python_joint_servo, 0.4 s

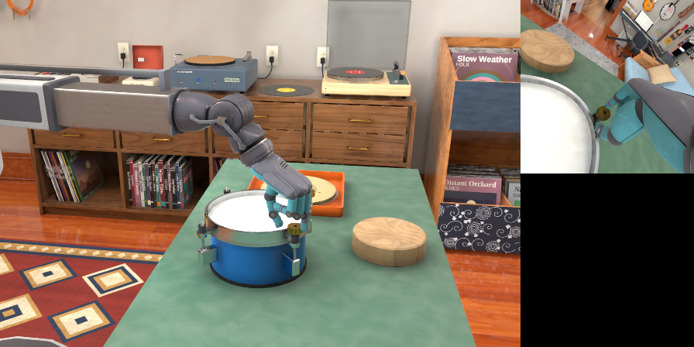R joints 34 91 232 -1 -54 2, 738 -451 145, 0 1 -100, 81 -59 -1, 15, tips 16 26 122, 16 75 123, 6 36 86, -9 31 78, -19 32 70. Torso joints 609. Base. Camera 448 -1344 592, 24 91 -35, 97 -25 0
arm.servo_j([0.595, 1.591, 0.232, -0.020, -0.951, 0.039])
arm.gripper.move(0.015)
arm.move_thumb(0.016, 0.026, 0.122)
arm.move_index(0.016, 0.075, 0.123)
arm.move_middle(0.006, 0.036, 0.086)
arm.move_ring(-0.009, 0.031, 0.078)
arm.move_little(-0.019, 0.032, 0.070)
torso.move(0.609)
base.move(0.000, 0.000, 0.000)

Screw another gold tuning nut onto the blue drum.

arm.servo_j([0.603, 1.590, 0.252, -0.017, -0.953, 0.032])
arm.gripper.move(0.012)
arm.move_thumb(0.015, 0.025, 0.122)
arm.move_index(0.015, 0.069, 0.123)
arm.move_ring(-0.009, 0.031, 0.077)
arm.move_little(-0.018, 0.032, 0.071)
base.move(0.000, 0.000, -0.001)
